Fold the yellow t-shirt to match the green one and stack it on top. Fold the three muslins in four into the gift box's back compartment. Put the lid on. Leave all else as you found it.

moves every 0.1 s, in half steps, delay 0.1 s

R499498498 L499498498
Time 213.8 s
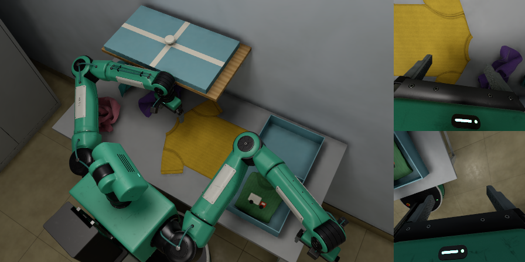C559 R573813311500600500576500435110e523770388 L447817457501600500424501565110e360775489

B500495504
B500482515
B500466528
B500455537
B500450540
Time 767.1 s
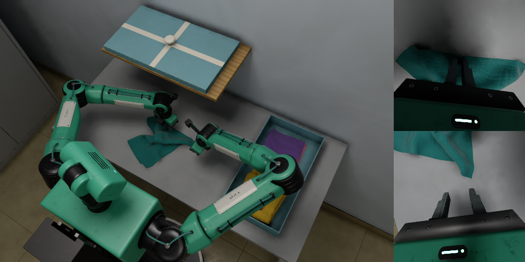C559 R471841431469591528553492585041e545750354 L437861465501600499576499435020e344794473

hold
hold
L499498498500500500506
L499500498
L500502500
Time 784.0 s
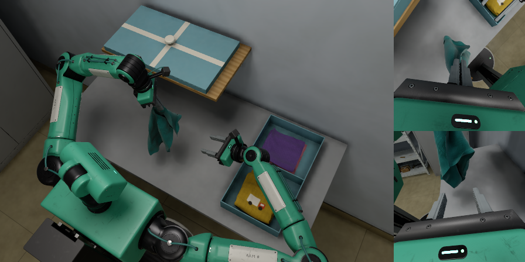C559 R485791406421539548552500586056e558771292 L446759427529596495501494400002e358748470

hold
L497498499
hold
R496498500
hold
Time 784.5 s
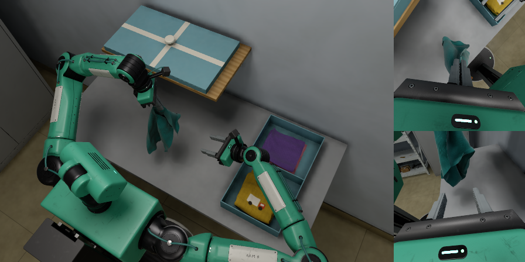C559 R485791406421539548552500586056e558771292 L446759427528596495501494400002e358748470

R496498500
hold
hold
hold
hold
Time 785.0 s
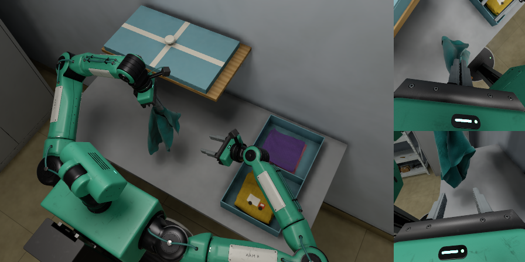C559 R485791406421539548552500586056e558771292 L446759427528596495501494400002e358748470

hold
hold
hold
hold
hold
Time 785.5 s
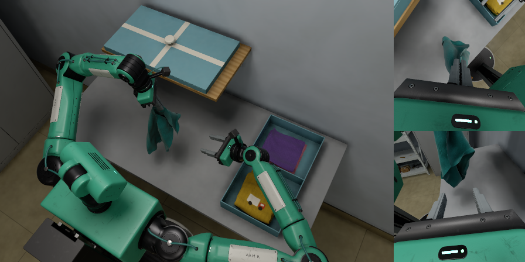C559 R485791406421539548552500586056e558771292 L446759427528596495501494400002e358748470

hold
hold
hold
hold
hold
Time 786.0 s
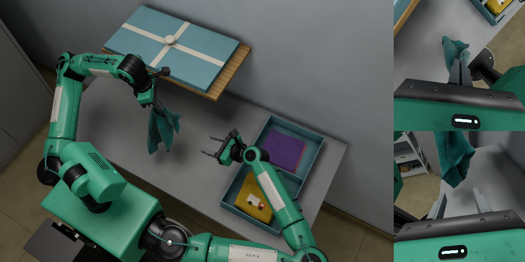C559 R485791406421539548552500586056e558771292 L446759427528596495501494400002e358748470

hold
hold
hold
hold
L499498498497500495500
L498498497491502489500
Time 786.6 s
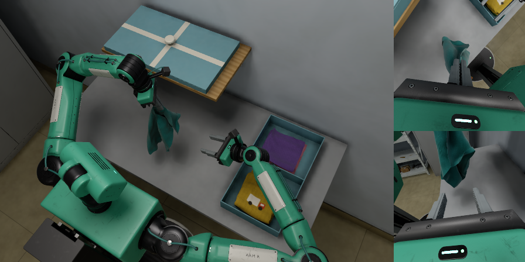C559 R485791406421539548552500586056e558771292 L446759427529596494501494400002e358748470

L498500497485502483500
L500500496482502478500
L501500497480502474500
L501498495478502474500e464552510
L501498495478502474500
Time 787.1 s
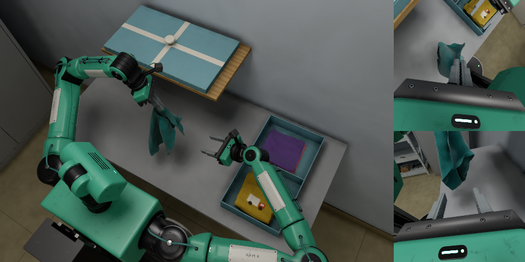C559 R485791406421539548552500586056e558771292 L447759426546587480497479402002e352758473

L501500495479504475500
L503500494480502474500
L503498494481502472500
L503498494481502472500e465556500
L503500494481502472500
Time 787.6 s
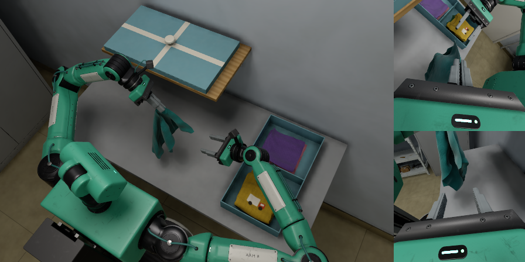C559 R485791406421539548552500586056e558770292 L449759425564568464488463408002e343772474

L503498494481500472500
L501498495483500475500
L501500495486502480500
L502500496489502485500
hold
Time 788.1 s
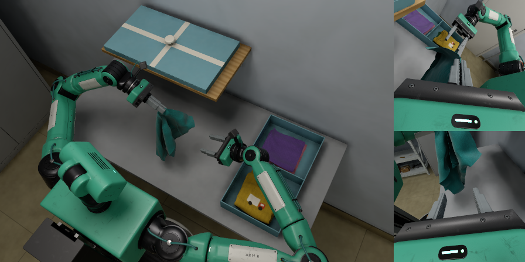C559 R485791406421539548552500586056e558770292 L450759424576546455477453415002e336786473

hold
L496498498
L496498498
hold
hold
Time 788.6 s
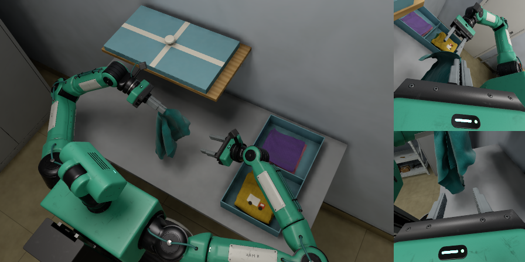C559 R485791406421539548552500586056e558770292 L450759424577544454477452415002e335788472

hold
L498500497
hold
L496498498
hold
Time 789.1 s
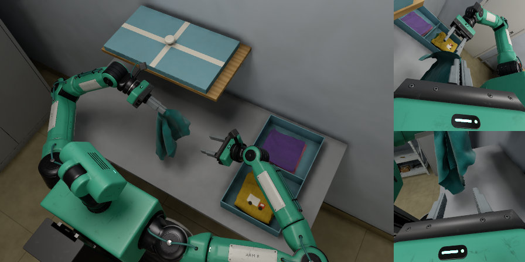C559 R485791406421539548552500586056e558770292 L450760423577544454477452415002e335788472

hold
hold
hold
hold
hold
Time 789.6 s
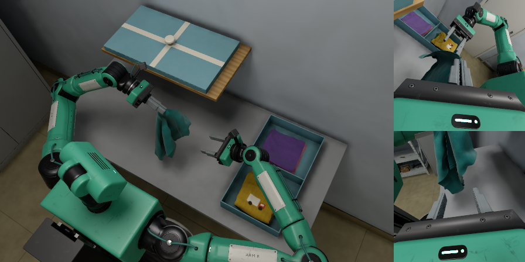C559 R485791406421539548552500586056e558770292 L450759423577544454477452415002e335788472

hold
hold
hold
hold
hold
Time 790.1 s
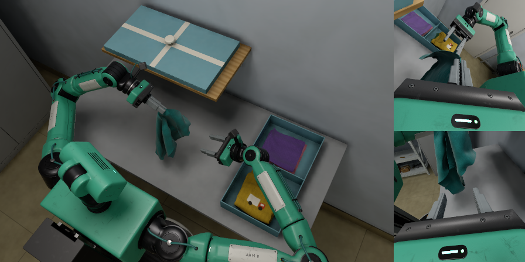C559 R485791406421539548552500586056e558770292 L450759423577544454477452415002e335788472

hold
hold
hold
hold
hold
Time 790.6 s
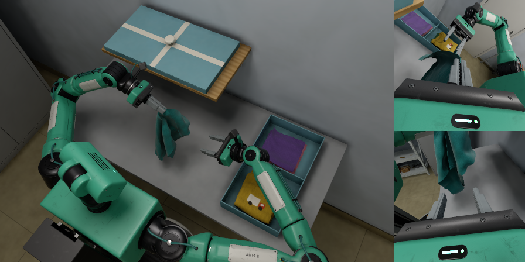C559 R485791406421539548552500586056e558770292 L450759423577544454477452415002e335788472

L497498499503500501500
L497498499507502505500
L497498499512504509500
L497498499514506513500e517468506
L497500499516506516500
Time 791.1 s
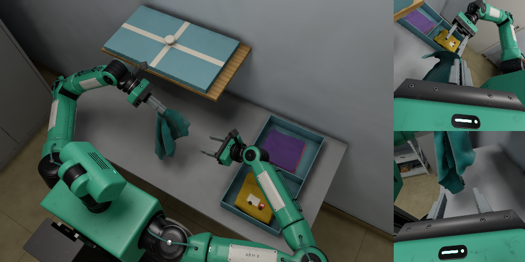C559 R485791407421539548552500586056e558770292 L450759424574550456477457413002e337786473

L497498499518506515500
L496498500518506515500
L497498502518506515500
L496498500518508515500
L496498500518506515500
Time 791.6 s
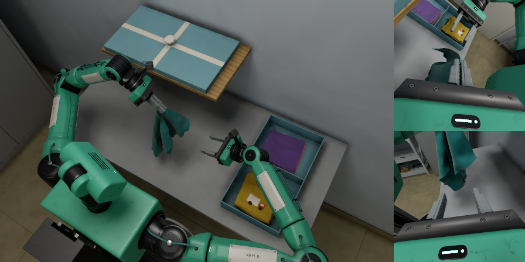C559 R485791407421539548552500586056e558770292 L449759424563567461477468408002e343776474

L496498500518506515500
L495496503517506513500
L496496500513504511500
L496498500510502508500
L496498500505502504500e503484498
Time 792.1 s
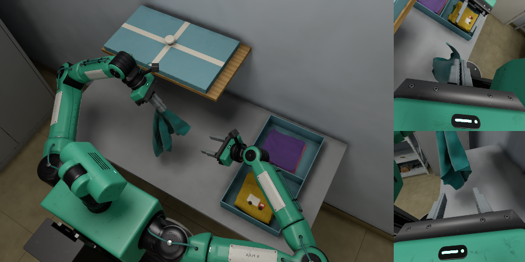C559 R485791406421539548552500586056e558770292 L449759424552580469476479405002e350767474

L497498499e497492499
Le500502500
hold
hold
hold
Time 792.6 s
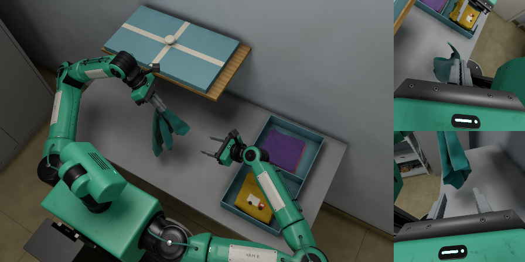C559 R485791406421539548552500586056e558771292 L449759425551581470476480405002e350766474

hold
hold
hold
hold
hold
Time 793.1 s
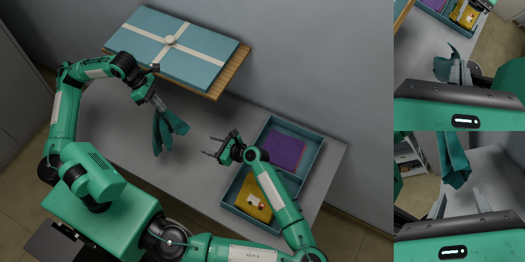C559 R485791406421539548552500586056e558771292 L449759425551580470475480405002e350766474

hold
hold
hold
hold
hold
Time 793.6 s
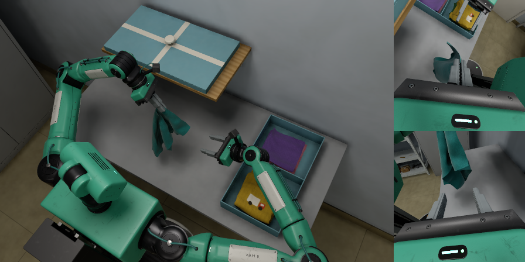C559 R485791406421539548552500586056e558771292 L449759425551580470475480405002e350766474

hold
hold
hold
hold
hold
hold
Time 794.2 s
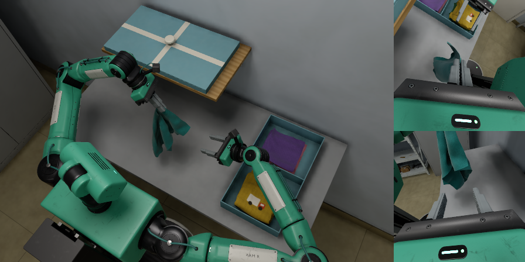C559 R485791406421539548552500586056e558771292 L449759425551580470475480405002e350766474

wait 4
R493498500 L497498499498500497500
R488498500501502502494 L498500497493498492500
R482498501 L498500497488496488500
R479496500501504502490 L498498497485494486500
R475496501501504502500 L498500497482494485500
R475496501501504502485 L500500496481494483500
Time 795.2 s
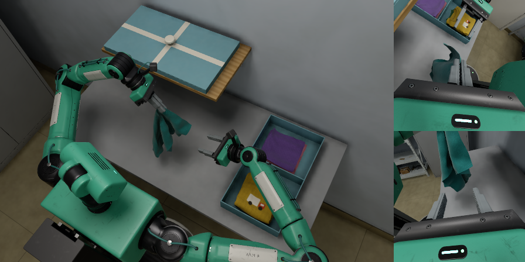C559 R482791407422538549553500585056e558771293 L449759424558574465476474406002e347771474

R477498500501504502500 L501498497481494483500
R477498500501504502496 L499498498481494483500
R475496501504506502500 L498498497481494483500
R475496501504506502495e501490509 L500500496481494483500e474538495
R478496501501504502500 L500500496483494482500
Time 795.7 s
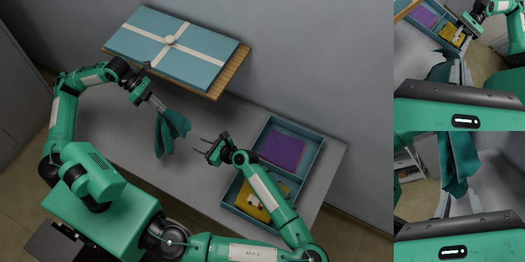C559 R476791407423536553557500582037e558770294 L449759424570557457477461411002e340782474

R479496500501504502500 L499498498484494484500
R482498501 L499498498486496487500
R488498500 L499498498490498492500
R492498498 L499498498495498496500
hold
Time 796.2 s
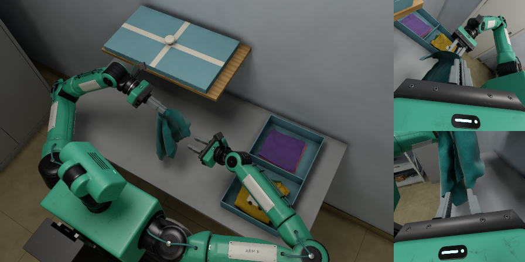C559 R471790408424534556559500581032e558768296 L450759423578541454475452416002e334790472

hold
hold
R500500500500502500500
hold
R499498498500500500500
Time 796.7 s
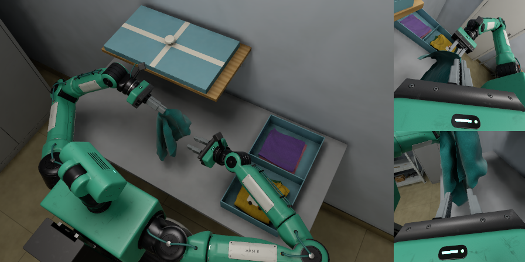C559 R471790408424534556560500580032e558768296 L450759423579541454475452416002e334790472

hold
hold
hold
hold
hold
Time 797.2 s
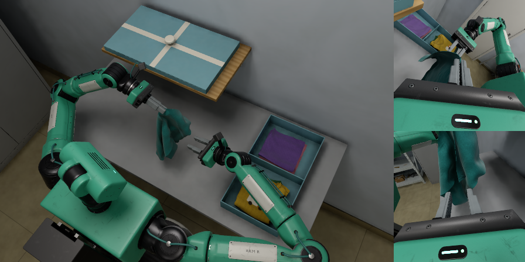C559 R471790408424534556560500580032e558768296 L450759423579541454475452416002e334790472

hold
hold
hold
hold
hold
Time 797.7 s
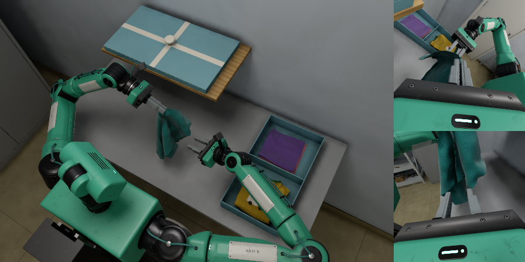C559 R471790408424534556560500580032e558768296 L450759423579541454475452416002e334790472

hold
hold
hold
hold
hold
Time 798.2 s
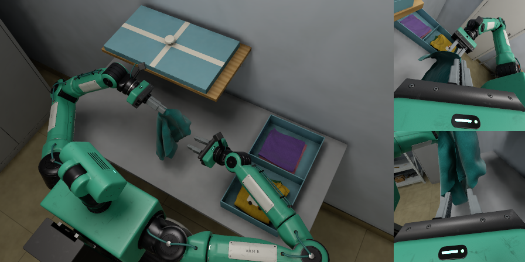C559 R471790408424534556560500580032e558768296 L450759423579541454475452416002e334790472

hold
hold
hold
hold
hold
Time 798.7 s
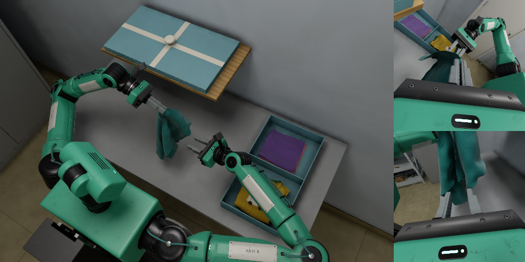C559 R471790408424534556560500580032e558768296 L450759423579541454475452416002e334790472

R493492500499504498497
R487488501499508498495
R481484504498512497500 L496498498
R479482508495516496497
R478482510495518496500
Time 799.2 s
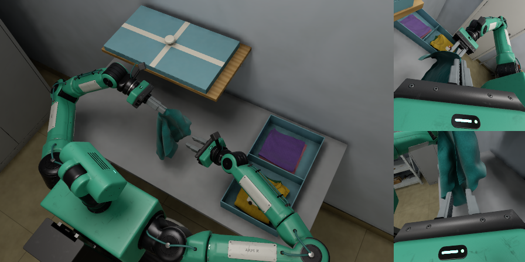C559 R469788409428536560564500577027e558764297 L450759423579541454475452416002e334790472

R477486511497518495500
R476492514497516495500
R480498514496514498495
R482506517
R482510517
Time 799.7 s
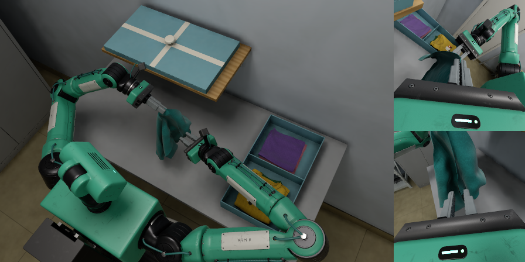C559 R464786412439540569575500566019e552738304 L450759423579541454475452416002e334790472

R483512519e459426552
R486510520e464442549
R488508516e477468539
R493506511e490486527
Re497498515
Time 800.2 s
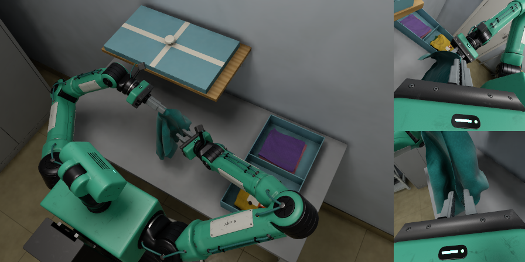C559 R460789418440540569576501566019e542720316 L450759424579541454475452416002e334790472

Re501502506
Re502504503
Re504506502
Re505506504
Re503506505
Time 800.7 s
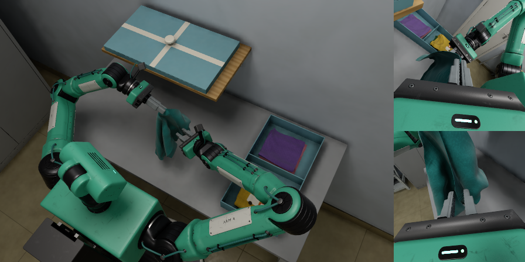C559 R460789419440540569576500566019e541719317 L450759423579541454475452416002e334790472

hold
R499500498500500500497
hold
R498498497500500500484
hold
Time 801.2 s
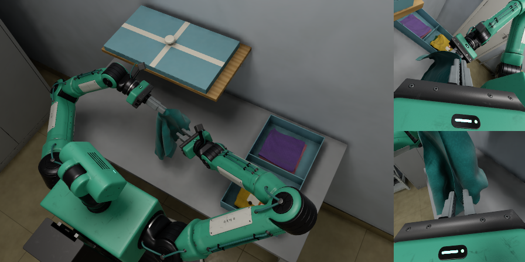C559 R460789419440540569576501565016e541719317 L450759423579541454475452416002e334790472

hold
hold
hold
hold
hold
